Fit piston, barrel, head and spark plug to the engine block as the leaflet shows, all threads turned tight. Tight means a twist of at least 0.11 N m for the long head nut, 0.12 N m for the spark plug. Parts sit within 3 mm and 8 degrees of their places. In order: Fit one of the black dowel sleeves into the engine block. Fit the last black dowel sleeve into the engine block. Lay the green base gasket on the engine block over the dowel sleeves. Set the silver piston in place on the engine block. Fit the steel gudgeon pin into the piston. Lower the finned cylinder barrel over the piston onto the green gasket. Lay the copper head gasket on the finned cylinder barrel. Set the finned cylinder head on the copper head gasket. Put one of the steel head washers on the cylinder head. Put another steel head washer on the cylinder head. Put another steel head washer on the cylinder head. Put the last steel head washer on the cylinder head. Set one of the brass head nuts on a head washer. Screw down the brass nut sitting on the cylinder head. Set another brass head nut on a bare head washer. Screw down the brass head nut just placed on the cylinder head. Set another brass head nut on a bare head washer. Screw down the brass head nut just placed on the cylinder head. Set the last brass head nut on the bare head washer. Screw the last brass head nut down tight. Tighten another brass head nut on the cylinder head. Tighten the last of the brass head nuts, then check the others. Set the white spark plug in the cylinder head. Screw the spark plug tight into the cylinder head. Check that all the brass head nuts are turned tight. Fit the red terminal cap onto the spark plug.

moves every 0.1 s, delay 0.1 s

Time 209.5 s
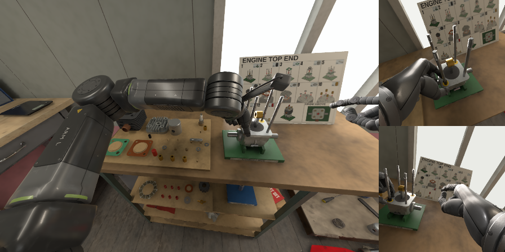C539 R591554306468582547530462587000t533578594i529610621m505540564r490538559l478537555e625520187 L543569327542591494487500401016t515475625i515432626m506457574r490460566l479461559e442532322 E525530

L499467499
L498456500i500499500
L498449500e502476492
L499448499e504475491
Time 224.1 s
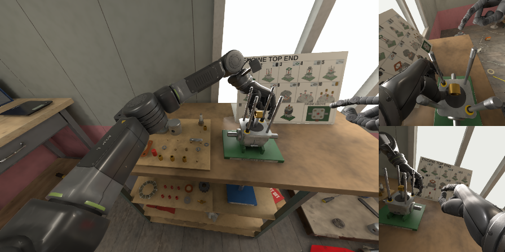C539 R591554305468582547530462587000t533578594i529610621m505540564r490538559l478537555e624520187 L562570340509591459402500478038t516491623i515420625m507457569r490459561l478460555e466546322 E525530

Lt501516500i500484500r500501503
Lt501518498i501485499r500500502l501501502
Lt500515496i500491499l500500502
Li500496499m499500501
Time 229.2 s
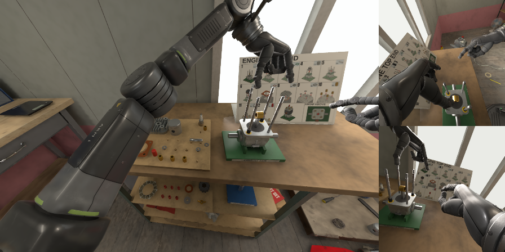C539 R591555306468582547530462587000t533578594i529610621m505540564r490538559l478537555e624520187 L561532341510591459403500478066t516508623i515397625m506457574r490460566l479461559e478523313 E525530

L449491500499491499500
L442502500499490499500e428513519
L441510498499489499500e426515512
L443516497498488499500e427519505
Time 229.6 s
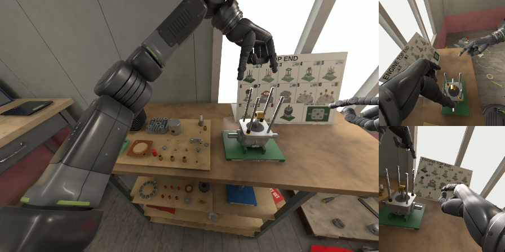C539 R591555306468582547530462588000t533578594i529610621m505540564r490538559l478537555e624520187 L545529340515590460405501468069t515511624i515397625m506457574r490460566l479461559e457525320 E525530

L445517496498488499500e433520499
L444520498498488499500e435520493
L445519498499488499500
L444520498499487499500
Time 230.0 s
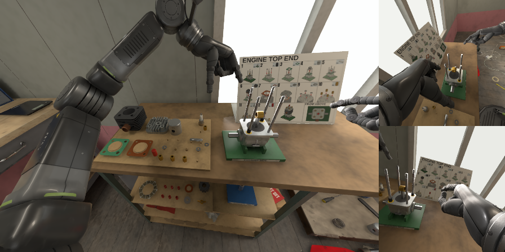C539 R591554305468582547530462587000t533578594i529610621m505540564r490538559l478537555e625520187 L520537340524589462413502450069t515511624i515397625m506457574r490460566l479461559e422535318 E525530

L444520497499487499500
L444520498499488499500
L445519498499488499500
L445519498499488499500
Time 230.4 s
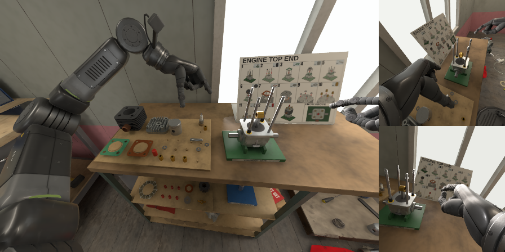C539 R591554306468582547530462587000t533578594i529610621m505540564r490538559l478537555e625520187 L501544339532588465422503437069t515511624i515397625m506457574r490460566l479461559e405541311 E525530

L445519497498488499500
L445519497498488499500
L445520498499487500500
L446520498499487500500
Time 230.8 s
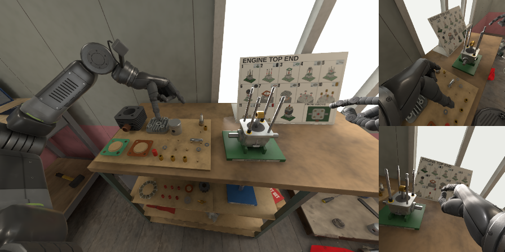C539 R591554306468582547530462587000t533578594i529610621m505540564r490538559l478537555e625520187 L479553339539587469435503424069t515511624i515397625m506457574r490460566l479461559e387548296 E525530

L446519498499488499500
L445519497499488499500
L446519497499488499500e478507452
L446520497499487499500e483509453
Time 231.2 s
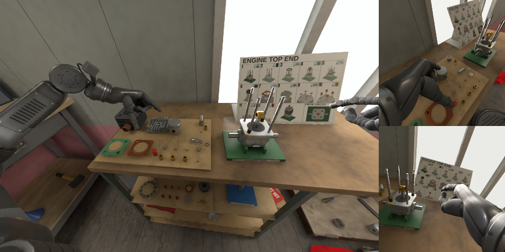C539 R592554306468582547530462587000t533578594i529610621m505540564r490538559l478537555e625520187 L458561339545586476449503414069t515511624i515397625m506457574r490460566l479461559e374551277 E525530

L446519497499487499500e487508455
L446519498499487499500e490506457
L446519498499487499500e493505460
L447520498499488500500
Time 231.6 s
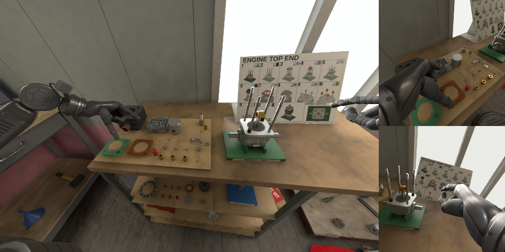C539 R591554306468582547530462587000t533578594i529610621m505540564r490538559l478537555e625520187 L433570338551585484468502405069t515511624i515397625m506457574r490460566l479461559e368554254 E525530

L447520498498488500500
L449519498499488499500
L462519498499491499500
L480519499500495500500
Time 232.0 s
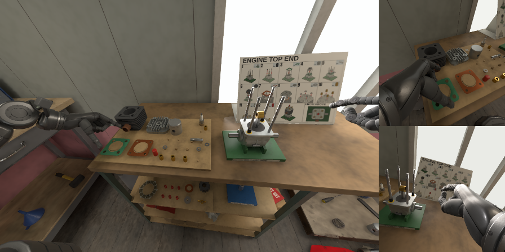C539 R591554306468582547530462587000t533578594i529610621m505540564r490538559l478537555e625520187 L415577338554584491482501402069t515511624i515397625m506457574r490460566l479461559e367555244 E525530

L493514500
L499507500500499501500
hold
hold
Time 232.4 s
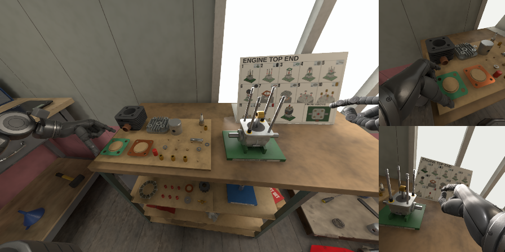C539 R591554306468582547530462587000t533578594i529610621m505540564r490538559l478537555e625520187 L409583338554584493487500401069t515511624i515397625m506457574r490460566l479461559e367556241 E525530

hold
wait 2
L502499500
L503499501
hold
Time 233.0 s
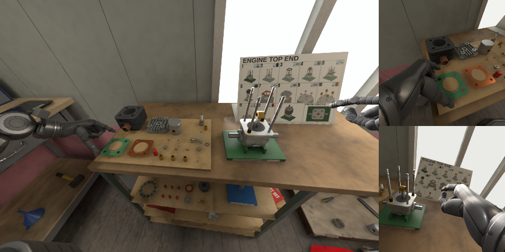C539 R591554306468582547530462587000t533578594i529610621m505540564r490538559l478537555e625520187 L409583338554584493487500401069t515511624i515397625m506457574r490460566l479461559e367556241 E525530

hold
hold
L502506500
L502513500
L502517500e500504499
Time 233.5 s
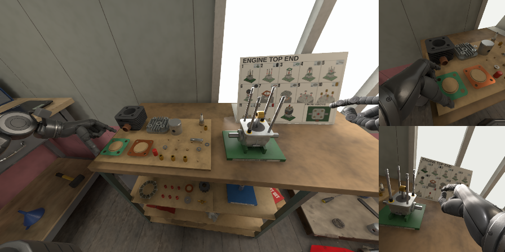C539 R591554306468582547530462587000t533578594i529610621m505540564r490538559l478537555e625520187 L410584338554584493487500401069t515511624i515397625m506457574r490460566l479461559e367555241 E525530

L501516500e500506499
L501514500
L501513500
L501507500
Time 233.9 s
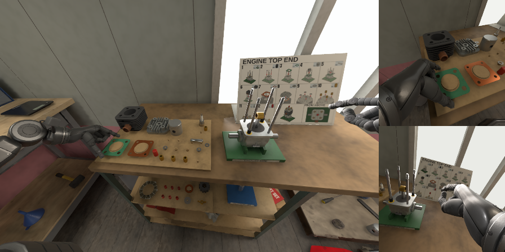C539 R592555306468582547530462587000t533578594i529610621m505540564r490538559l478537555e625520188 L410592338554584493487500401069t515511624i515397625m506457574r490460566l479461559e367558241 E525530

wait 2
Lt500495501i500503501
Lt500492501i500505501
hold
Lt500499500i500499500
